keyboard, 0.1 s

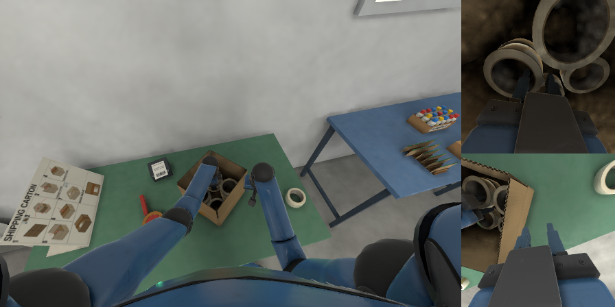R 99 728 350, -5 98 20, 99 7 -11, 36. L -96 884 452, -1 100 3, 16 3 -99, 36. Base. Camera 978, 0 79 61, 100 0 0

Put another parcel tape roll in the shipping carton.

L> r28
